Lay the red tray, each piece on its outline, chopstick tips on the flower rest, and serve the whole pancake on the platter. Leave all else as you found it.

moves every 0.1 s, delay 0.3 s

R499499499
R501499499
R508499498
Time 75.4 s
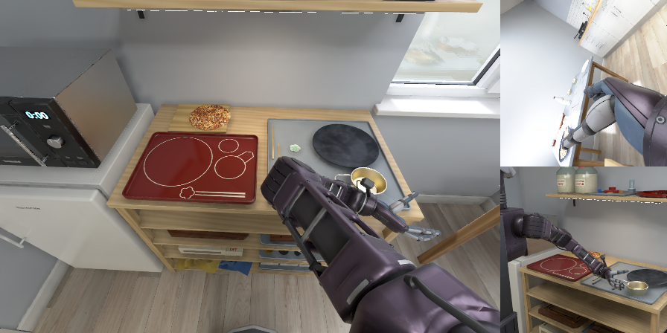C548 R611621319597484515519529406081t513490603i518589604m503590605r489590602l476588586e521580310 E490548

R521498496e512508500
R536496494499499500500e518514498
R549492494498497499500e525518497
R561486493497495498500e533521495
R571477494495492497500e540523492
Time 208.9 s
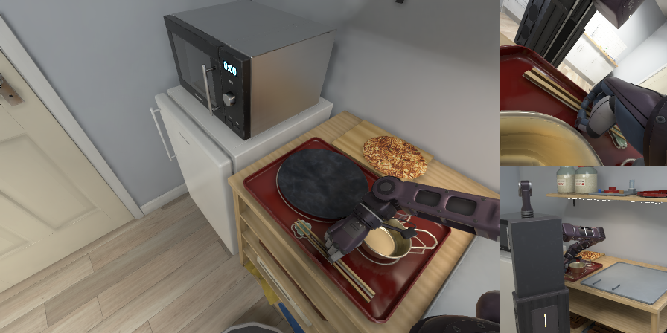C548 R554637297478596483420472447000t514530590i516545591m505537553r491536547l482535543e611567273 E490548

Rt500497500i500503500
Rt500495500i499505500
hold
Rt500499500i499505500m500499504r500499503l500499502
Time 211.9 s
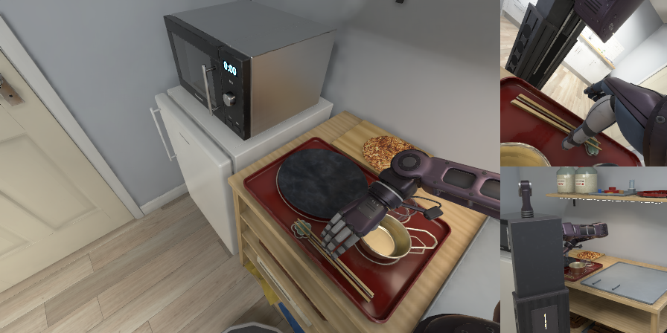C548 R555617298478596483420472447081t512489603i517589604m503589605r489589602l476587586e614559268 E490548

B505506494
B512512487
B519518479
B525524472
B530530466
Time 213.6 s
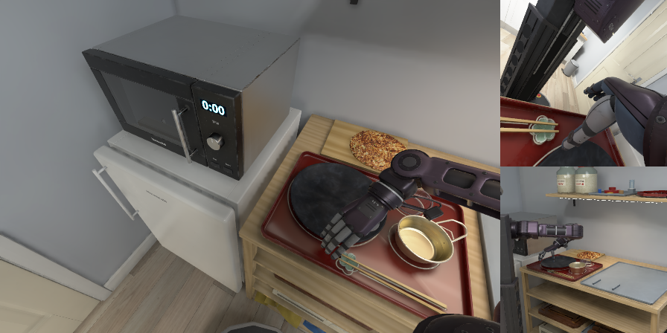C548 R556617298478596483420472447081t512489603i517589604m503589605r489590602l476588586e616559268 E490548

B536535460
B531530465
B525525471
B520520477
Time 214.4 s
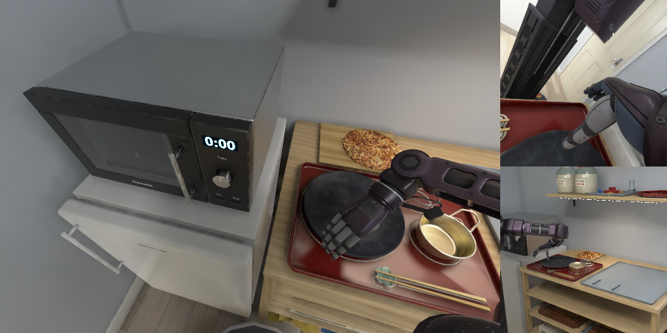C548 R556617298478596483420472447081t512489603i517589604m503589605r489590602l476588586e615559268 E490548

hold
hold
hold
hold
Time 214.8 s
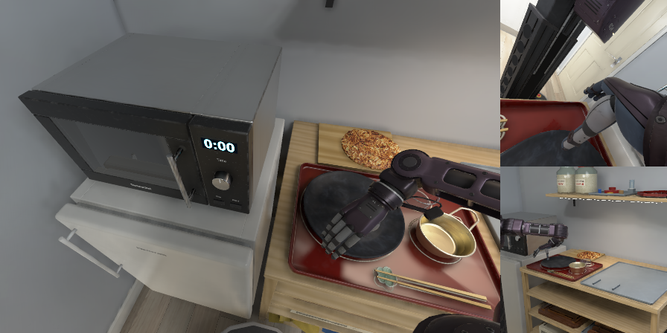C548 R556617298478596483420472447081t512489603i517589604m503589605r489590602l476588586e614559268 E490548

hold
R502499504500504499500t500508501i500496501m500495500r500495500l501497502
R505498510500509498500t500517501i500488501m500488500r500488500l501491504
R509497515501513498500t500516501i500488500m500488500r500488500
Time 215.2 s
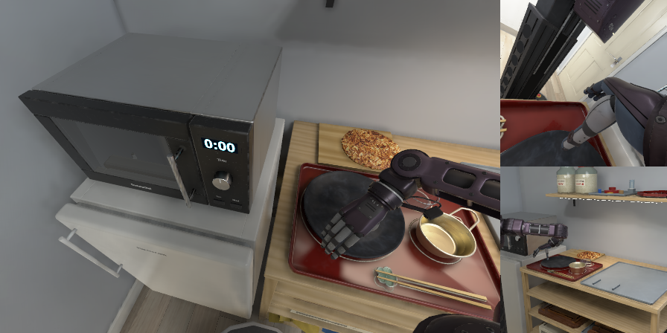C548 R555617298478596483420472447081t512489603i517589604m503589605r489590602l476588586e614559268 E490548

R511497518501516498500t500513500i500492499m500488500r500488500l500492504
R512497520501518497500t500513500i500492499m500488500r500488500l500491503
R513496521501519496500t500514500i500488500m500488500r500488500l500483502
R513496521501519497500t500507500i500487500m500488500r500488500
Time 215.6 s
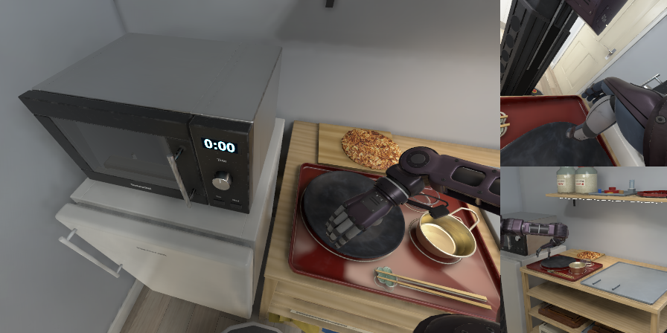C548 R558616303478597487413474458060t512504604i517576606m503578605r490578602l477580589e615558267 E490548

R513496521501519497500t500504500i500488500m500490500r500493500l500490500
R513496522501519497500t500502500i500495500m500495500r500495500
R512496522501519497500i500496500m500496500r500496500l500498500
R512497522501519497500t500501500i501500500m501500500
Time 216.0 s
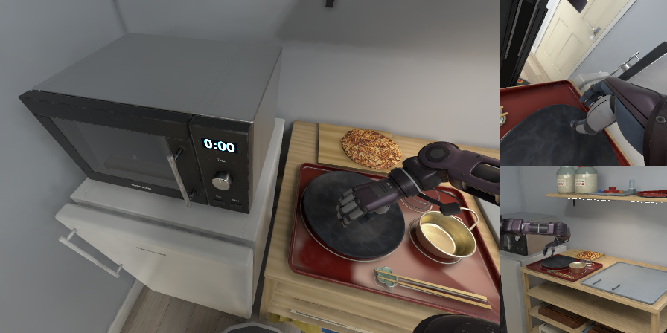C548 R565615313480598494403479487033t512517604i517562605m503562605r490563602l477563592e616555263 E490548

R513497521501519498500t501508498i500495499m500497499
R513498521501519499500t500502500i500499500m500499500
R513499521501519499500t501509498i500495499m500497499
R512499522501519500500t500498501i500502501m500500501
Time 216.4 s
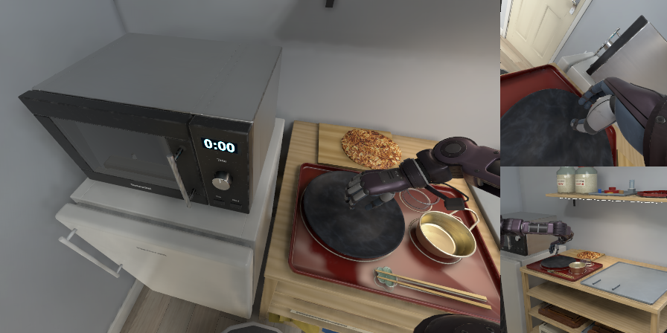C548 R570614321483598499402483510029t512518604i518559605m503560605r490559602l477561592e616554262 E490548

R513499522501519500500
R513499522501520501500
R513499522501519501500i500501500
R512499521501519500500
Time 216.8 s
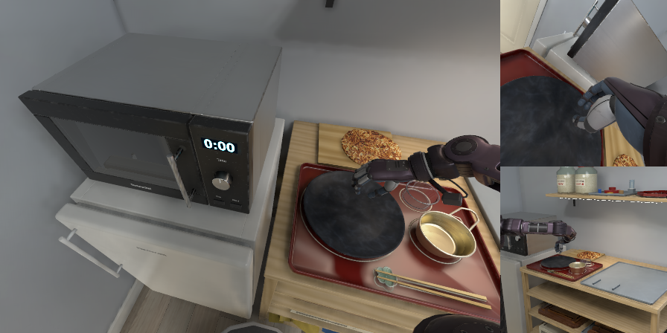C548 R576613331483598505408483536021t513524604i518557605m503558605r490559602l477561592e616553261 E490548

R512499522501519500500
R512499522501519500500
R513500522501519500500
R513500521502520501500
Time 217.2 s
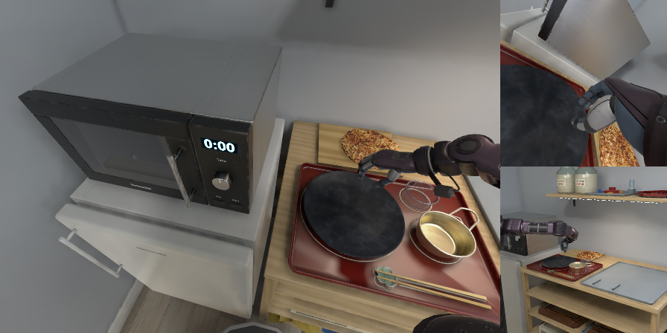C548 R582613341485598511424481563025t513521604i517559605m503558606r490559602l477561592e616553262 E490548

R512500521502519501500
R512501521502519500500
R512501522503519500500
R512500521503519500500
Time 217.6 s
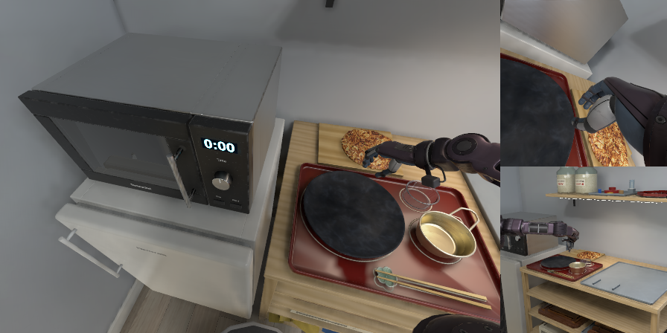C548 R587613349487598516442479579025t513521604i517559605m503558606r490559602l477561592e616554263 E490548

R512500521503520500500
R512500522503520501500
R512500522503519501500
R512501521503519500500
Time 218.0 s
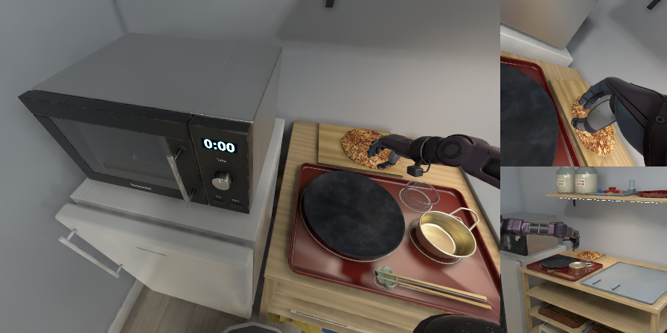C548 R593614359492597522466477591025t513521604i517559605m503558606r490559602l477561592e615556266 E490548

R512501521503519500500
R512501521504519499500
R512502521505519498500e492509514
R512503521506519498500
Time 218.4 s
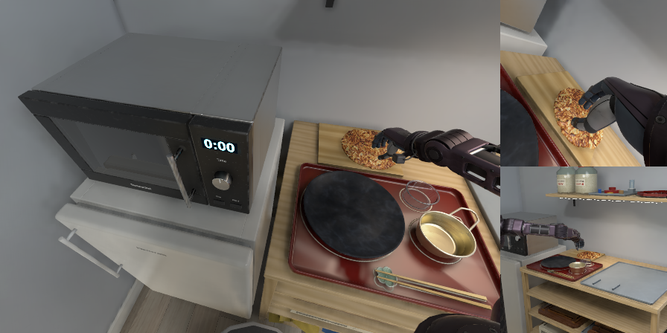C548 R599614368498596527492473596025t513521604i517559605m503558606r490559602l477561592e613559270 E490548

R511503521507519498500
R512503520507519497500
R512503520506519497500
R512503521506519498500
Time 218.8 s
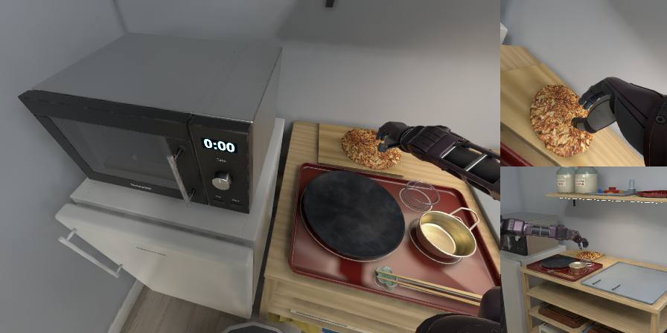C548 R604615377507594533517466593025t513521604i517559605m503558606r490559602l477561592e610563276 E490548

R511504521506519498500
R510503519506517497500
R509503517505516497500
R507502513504513498500
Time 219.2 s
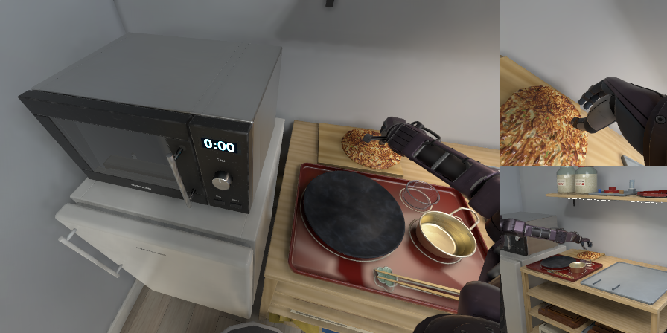C548 R610617386520590538539457582025t513521604i517559605m503558606r490559602l477561592e603570284 E490548

R505501509503509499500
R503500504502505499500
hold
R499499499
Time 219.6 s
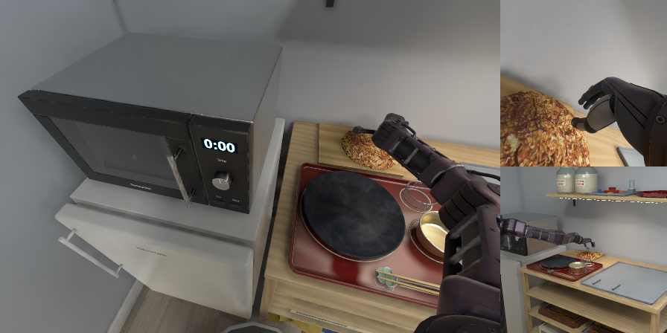C548 R614618393530587538553451569026t513521604i517559605m503558606r490559602l477561592e594576292 E490548

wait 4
R499498498
hold
hold
hold
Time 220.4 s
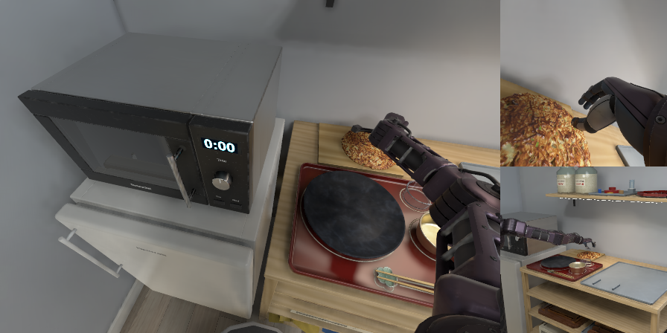C548 R615618394532587539555450567026t513521604i517559605m503558606r490559602l477561592e592577295 E490548

R499507500
R499516501
R499522501499500500500
R499524501499500501500
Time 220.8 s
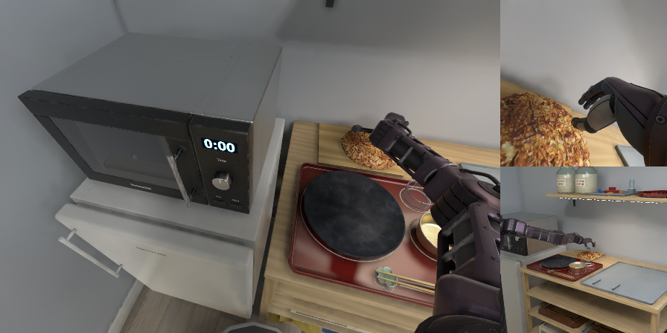C548 R615618394532587539555450567026t513521604i517559605m503558606r490559602l477561592e592577294 E490548

R499521501
R498516501
R489508502500499500500
R479503503500498500500
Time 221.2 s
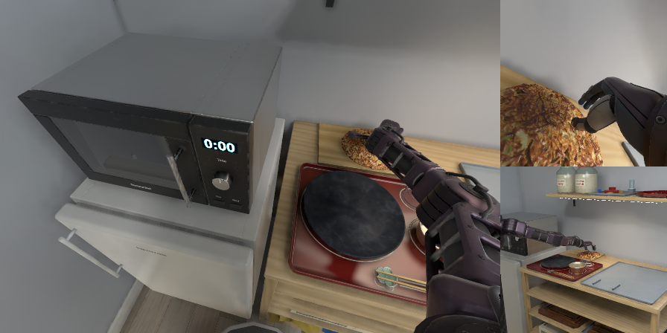C548 R615628395531587538555451568026t513521604i517559605m503558606r490559602l477561592e586582297 E490548

R471501506500498500500t501496501
R467500507500498500500
R466500508500497500500t503493502e490500507
R466500507500497500500t504493502
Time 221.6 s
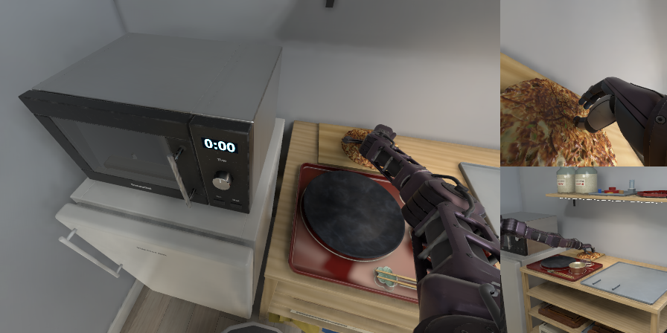C548 R610631396530587538554451568021t510525604i517559605m503558606r490559602l477561592e583583299 E490548

R466500507500497500500t505492501
R465501507t505492501
R466501507500498500500t506491501
R466501507500497500500t506491501
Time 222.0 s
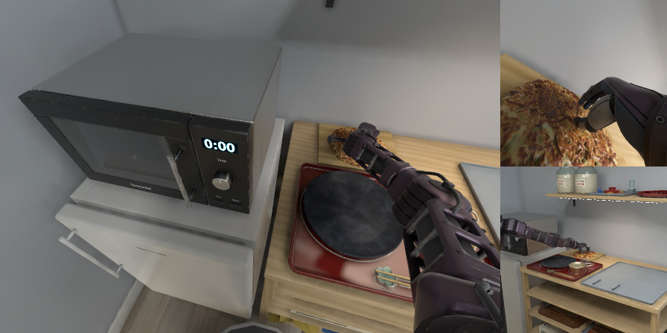C548 R599631399529587539552451570023t510523604i517559605m503558606r490559602l477561592e580583301 E490548

R466501507500497500500t506491501
R466501507500497501500t506491501
R469501506t506491501
R474500504500498500500t506491501
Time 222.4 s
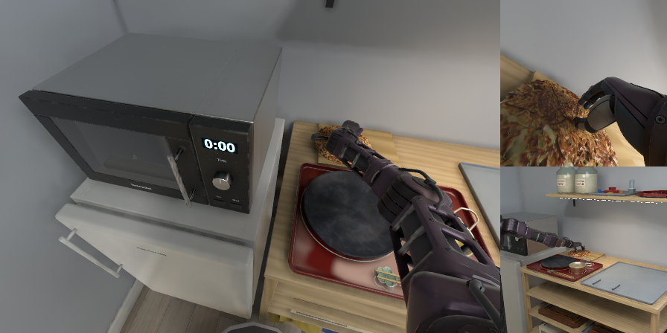C548 R586631402528587540550451572024t511522604i517559605m503558606r490559602l477561592e575585303 E490548

R483492500t506491501
R490484494
R492481485500499501500t503494501e524494492
R489483477499498501500t499500501
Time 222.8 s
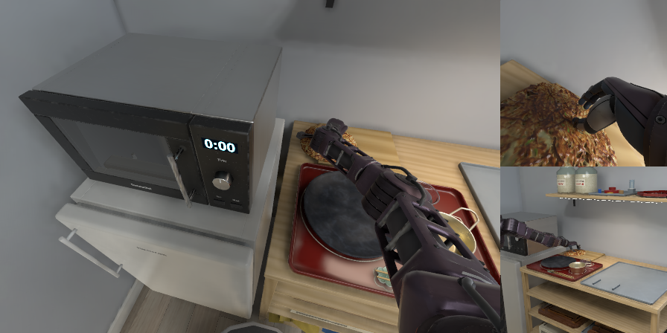C548 R575630404527587540548452573026t513520604i517559605m503558606r490559602l477561592e569586306 E490548

R484490470498496501500t496506500
R480497466498495501500t495507500
R479500466498495501500t497506499
R480501468498495501500
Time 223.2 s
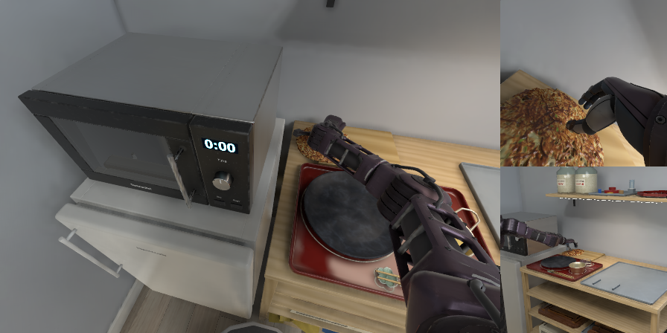C548 R570624399525588541547452574034t517512605i517559605m503558606r490559602l477561592e576584302 E490548

R484501473498496501500
R488501479498497501500
R493500489
hold
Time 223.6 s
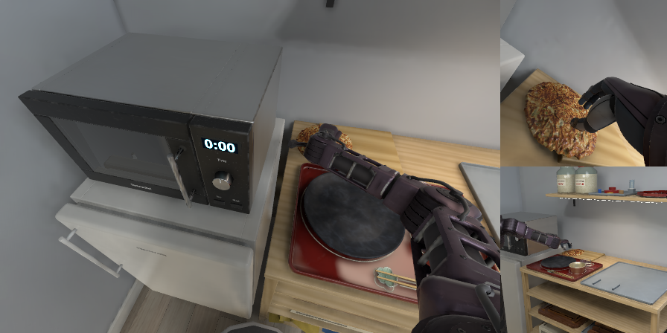C548 R562624386521589540542455579026t513520605i517559605m503558606r490559602l477561592e585585296 E490548

R499500499
hold
hold
R505498509501500499500
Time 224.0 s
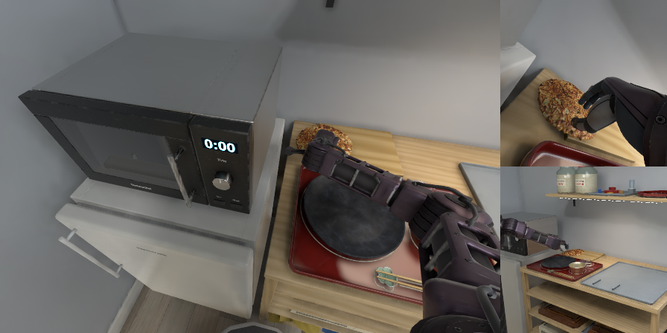C548 R559624381519590539540457581026t513520605i517559605m503558606r490559602l477561592e587586294 E490548

R512498521502500499500e496495506
R518498531503500498500e492494510
R521498535504500498500
R520502533
R517509527503500499500
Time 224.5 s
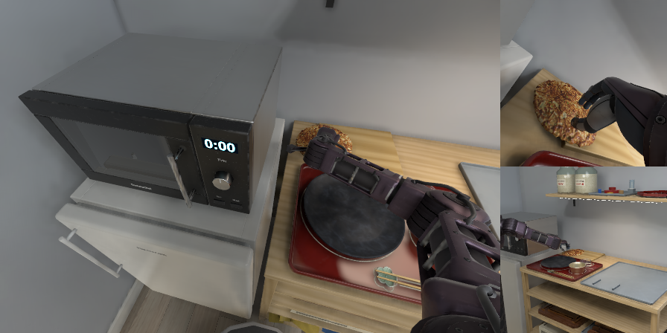C548 R562624385520589540540455580026t513520605i517559605m503558606r490559602l477561592e586585296 E490548

R510515516
R503519506500499500500
R500513500
hold
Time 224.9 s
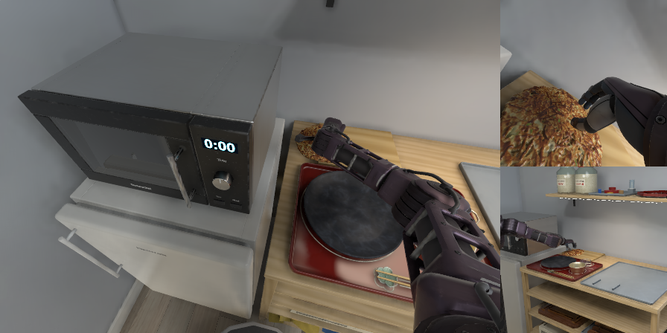C548 R571626399522587544539451578026t513520605i517559605m503558606r490559602l477561592e578585301 E490548

R500501503
R501501507t499497501
R501501510t499496501
R501501510
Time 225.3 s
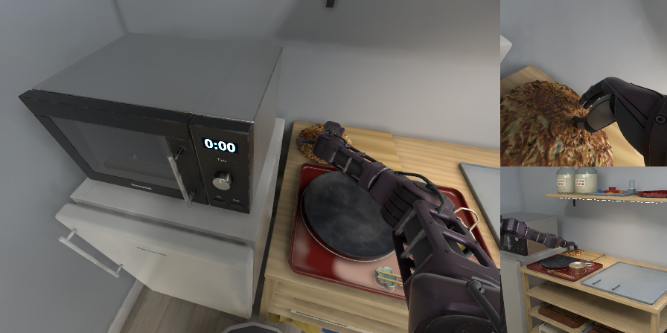C548 R571631401521588543538452579024t513522604i517559605m503558606r490559602l477561592e576586302 E490548

R502502511
R503502511t501499500
Rt502500500
R500501502
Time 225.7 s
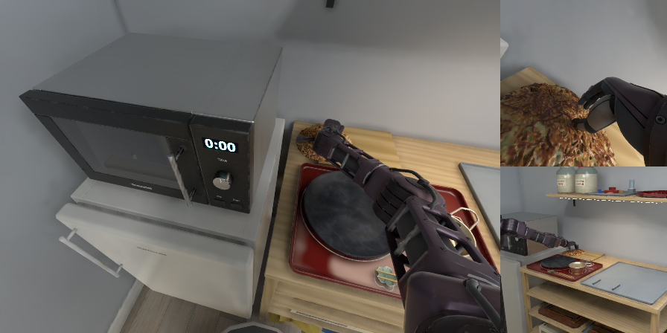C548 R572630405521588543538452579027t511519605i517559605m503558606r490559602l477561592e572585305 E490548

R499493498
R498484493t503501500
R494481484t502502500
R488483475499501500500e525495488
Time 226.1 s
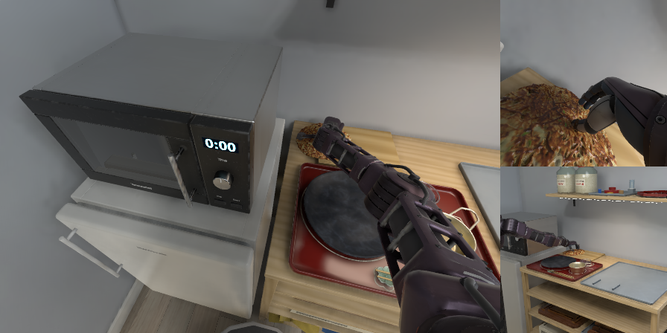C548 R573630407521588543538452579028t511518605i517559605m503558606r490559602l477561592e570585306 E490548

R483490468t499501500e524497486
R480497464498500501500
R480501463
R481502465498500501500
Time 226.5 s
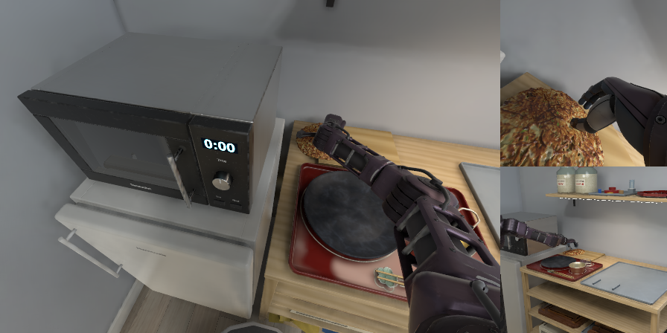C548 R570624400521588543539452579027t513519605i517559605m503558606r490559602l477561592e578583301 E490548

R484501471498500501500
R488500479498500501500
R493500488
hold
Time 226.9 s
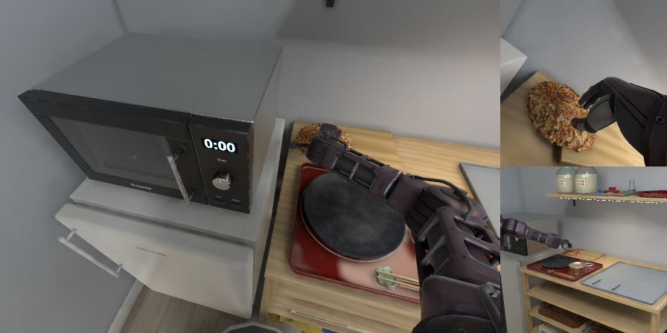C548 R562624386520589541539454580026t513520605i517559605m503558606r490559602l477561592e586585296 E490548

hold
R499500499
hold
hold
